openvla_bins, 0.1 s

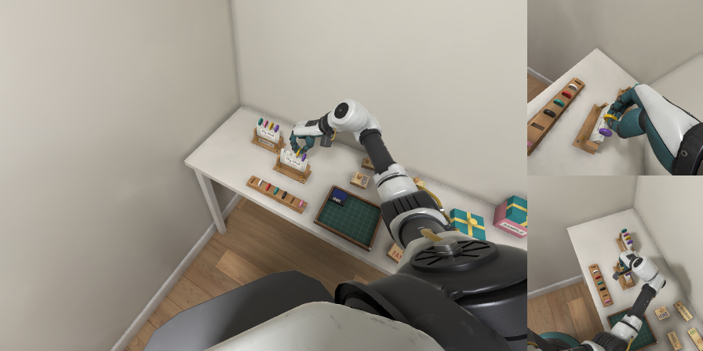R 124 -90 814, -6 56 82, -85 -46 25, 1, tips 15 38 124, 23 54 125, 6 54 125, -9 41 57, -21 41 52. Head -22 54. Camera 755, 0 -59 -81

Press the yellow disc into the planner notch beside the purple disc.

128 129 133 128 128 128 1 128 128 128 128 128 128 128 128 128 128 128 128 128 128 128 128 128
